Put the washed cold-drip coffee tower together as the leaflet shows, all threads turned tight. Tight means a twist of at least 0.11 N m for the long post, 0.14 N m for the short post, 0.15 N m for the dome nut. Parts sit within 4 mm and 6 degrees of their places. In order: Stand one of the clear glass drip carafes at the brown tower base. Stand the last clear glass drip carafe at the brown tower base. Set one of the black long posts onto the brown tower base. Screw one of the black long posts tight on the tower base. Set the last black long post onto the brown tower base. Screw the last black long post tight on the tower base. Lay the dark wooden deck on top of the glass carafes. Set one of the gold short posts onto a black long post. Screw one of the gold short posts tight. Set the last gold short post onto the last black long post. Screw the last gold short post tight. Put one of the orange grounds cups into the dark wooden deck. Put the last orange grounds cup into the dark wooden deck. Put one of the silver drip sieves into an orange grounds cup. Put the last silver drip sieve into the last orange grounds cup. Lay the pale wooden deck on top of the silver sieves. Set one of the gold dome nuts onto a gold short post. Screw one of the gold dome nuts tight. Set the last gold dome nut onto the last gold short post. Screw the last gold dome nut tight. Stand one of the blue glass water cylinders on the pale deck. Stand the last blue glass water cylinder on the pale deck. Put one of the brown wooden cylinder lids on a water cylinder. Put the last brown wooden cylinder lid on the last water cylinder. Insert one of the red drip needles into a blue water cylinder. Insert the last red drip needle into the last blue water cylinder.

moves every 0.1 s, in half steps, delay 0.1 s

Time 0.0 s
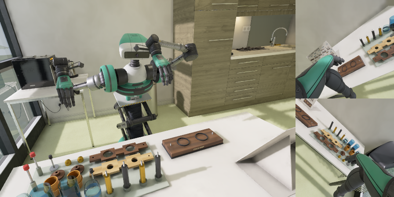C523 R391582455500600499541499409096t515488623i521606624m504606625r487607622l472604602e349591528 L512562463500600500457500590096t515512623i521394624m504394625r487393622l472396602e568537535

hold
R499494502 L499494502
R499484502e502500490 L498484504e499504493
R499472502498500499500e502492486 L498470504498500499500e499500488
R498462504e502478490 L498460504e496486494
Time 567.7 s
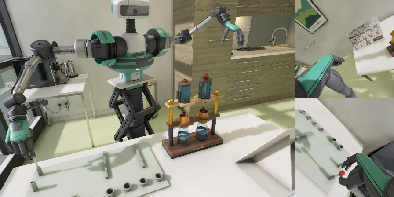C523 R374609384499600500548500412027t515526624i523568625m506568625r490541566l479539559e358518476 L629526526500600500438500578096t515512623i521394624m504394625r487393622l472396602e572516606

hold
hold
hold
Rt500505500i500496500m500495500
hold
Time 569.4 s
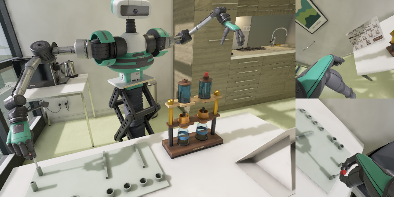C523 R374610384499600500548500412010t516534624i523559625m507558625r490541564l479539557e358519476 L629526526500600500438500578096t515512623i521394624m504394625r487393622l472396602e572516606

Ri499494498r500500497
Rr500500497l500500498
Rr500500497l500500498
R500490500
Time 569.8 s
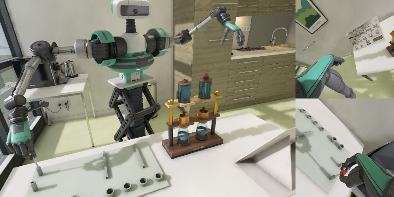C523 R374610384499600500548500412010t516533624i523559625m506558625r490540560l479540554e358519476 L629526526500600500438500578096t515512623i521394624m504394625r487393622l472396602e572516606

R500472500r500501497l500501498
R500452500
R499436502
R504420502r499501499l500501499
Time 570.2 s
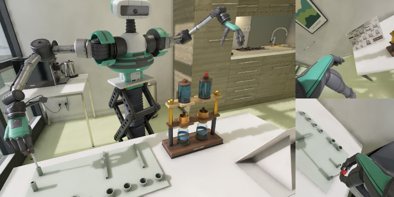C523 R374603384499600500548500412010t516533624i523559625m506558625r490541557l479541552e358517478 L629526526500600500438500578096t515512623i521394624m504394625r487393622l472396602e572516606

R512408503t500511497r499501499
R532412508501498498500t500512496i499494498m500494497
R561430515501496498500t500514496i499493498r500501499
R585446521502496501500t501514496
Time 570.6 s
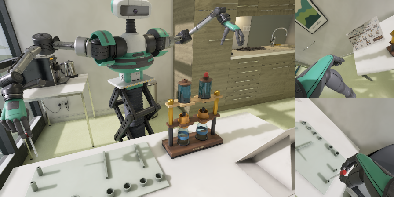C523 R379584385500600500548500412010t515533624i523559625m506558625r490542557l478541551e358509483 L629526526500600500438500578096t515512623i521394624m504394625r487393622l472396602e572516606

R594454526502496501500
R596458526501496498500
R597460525501494498500
R597460525
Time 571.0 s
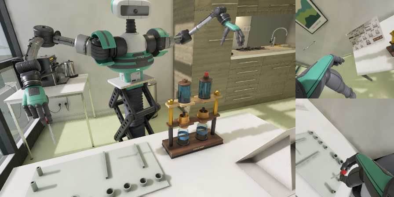C523 R400574390500600500551500414009t515534624i524559625m506558625r490543556l478541551e360500485 L629526526500600500438500578096t515512623i521394624m504394625r487393622l472396602e572516606

R596460526500496500500e510476493
R596460526500496500500
R597458525501496498500
R597458525501496498500
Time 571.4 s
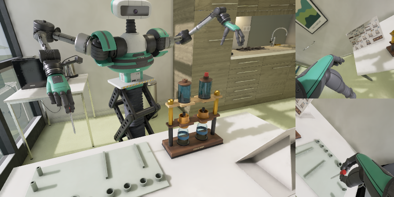C523 R421565396499600500554501416009t515534624i524559625m506558625r490543556l478541551e362493483 L629526526500600500438500578096t515512623i521394624m504394625r487393622l472396602e572516606

R596460526501494498500
R596460526
R597460525500496500500
R597460525500494500500
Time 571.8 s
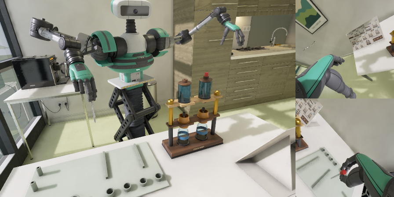C523 R442556401499600500556500417009t515534624i524559625m506558625r490543556l478541551e364491476 L629526526500600500438500578096t515512623i521394624m504394625r487393622l472396602e572516606

R597460525
R594460526501496498500e523544407
R594460526500494500500
R583464521500494500500
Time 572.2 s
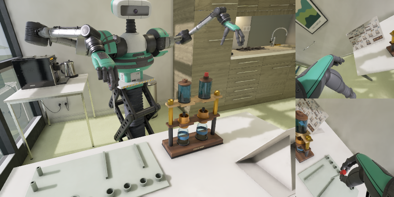C523 R463547406499600500559501420009t515534624i524559625m506558625r490543556l478541551e368497459 L629526526500600500438500578096t515512623i521394624m504394625r487393622l472396602e572516606

R558476513
R540482509e557622423
R533484509e568626432
R533486509500498500500e575594447
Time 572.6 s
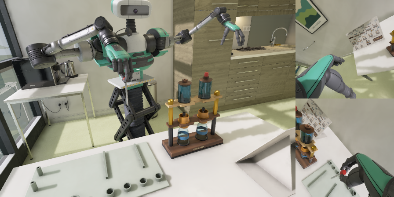C523 R476542409500600501561501420009t515534624i524559625m506558625r490543556l478541551e379520437 L629526525500600500438500578096t515512623i521394624m504394625r487393622l472396602e572515606

R537484510e573560456
R557474515498496499500
R580466522500496500500e613516446
R596460526500496500500e616478450
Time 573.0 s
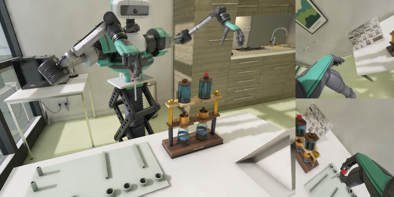C523 R486538412500600501562500422009t515534624i524559625m506558625r490543556l478541551e396536426 L629526526500600500438500578096t515512623i521394624m504394625r487393622l472396602e572516606

R598458527499496502500e602452461
R596458526498494499500e591440474
R596456526e584434484
R594458526501496498500e578430492
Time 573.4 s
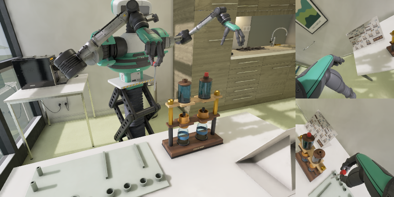C523 R508529417499600500565501424009t515534624i524559625m506558625r490543556l478541551e420527417 L629526525500600500438500578096t515512623i521394624m504394625r487393622l472396602e572516606

R590458524501496498500e577438500
R582464522499496497500
R573468518499496497500
R560474514501496498500
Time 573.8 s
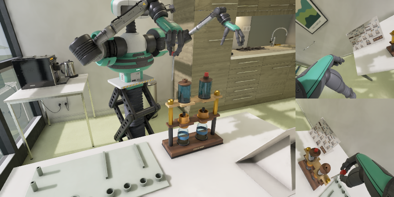C523 R527520423499600500567501426009t515534624i524559625m506558625r490543556l478541551e438514417 L629526526500600500438500578096t515512623i521394624m504394625r487393622l472396602e572516606

R547478513
R535484510
R525488507499498497500i498492497m500494498
R514492504
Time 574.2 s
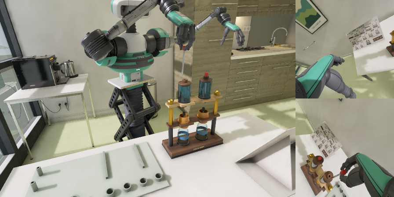C523 R537516425499600500568501427009t515534624i524559625m506558625r490543556l478541551e449511419 L629526526500600500438500578096t515512623i521394624m504394625r487393622l472396602e572516606

hold
hold
hold
hold
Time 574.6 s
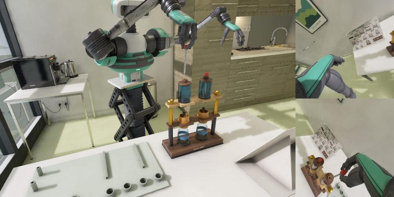C523 R538516425500600500568500427010t515534624i523559625m506558626r490543556l478541551e450510420 L629526526500600500438500578096t515512623i521394624m504394625r487393622l472396602e572516606

R500502500
R498506499497500497500
R496510498495500496500
R494510499495500496500
